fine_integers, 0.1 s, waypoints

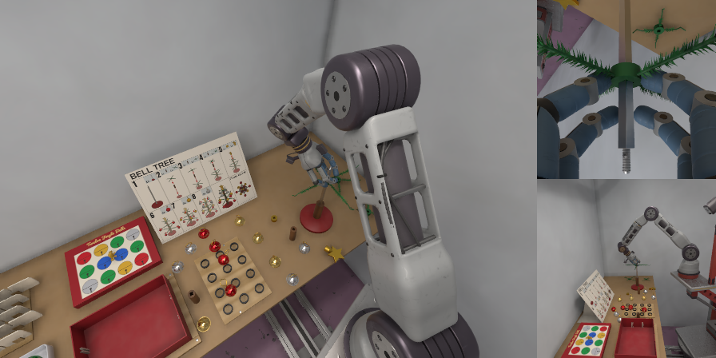R 582 -319 268, -59 -29 -75, 44 -90 0, 23, tips 18 -19 147, 18 20 147, -18 14 145, -18 -13 145. Base. Camera 360 223 939, 43 -46 -78, -73 -68 0
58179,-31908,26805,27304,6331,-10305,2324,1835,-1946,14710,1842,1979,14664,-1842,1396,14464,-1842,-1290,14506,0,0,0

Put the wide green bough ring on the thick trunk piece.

58212,-31921,22597,27301,6349,-10271,798,1835,-1471,14568,1842,1365,14467,-1842,1429,14476,-1842,-1324,14519,-64,16,-2
